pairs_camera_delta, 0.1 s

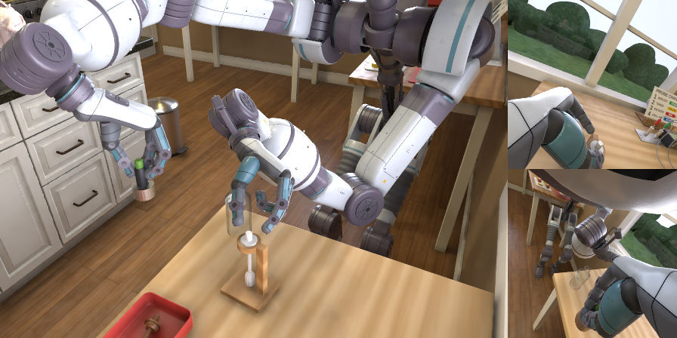R -215 -4 755, 1 84 54, 96 -15 22, 7, tips 22 43 153, 30 66 154, 5 74 154. L 0 93 732, -28 89 -35, -95 -19 26, 19, tips 22 -30 153, 22 -85 155, 9 -54 92. Base. Camera 636, -1 -84 -54

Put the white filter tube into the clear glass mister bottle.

R: position x=+0 y=-1 z=+0 grip=-7 thumb thumb_x=-1 thumb_y=+15 thumb_z=-5 index index_x=+0 index_y=-6 index_z=-2 middle middle_x=+1 middle_y=-10 middle_z=-5 | L: position x=-5 y=+14 z=-7 rotation rx=+0.1 ry=+0.1 rz=+0.1 grip=-6 thumb thumb_x=+0 thumb_y=-4 thumb_z=+0 index index_x=+1 index_y=+6 index_z=+0 middle middle_x=+0 middle_y=+0 middle_z=+0 | base forward=+0 left=+0 turn_left=+0.0
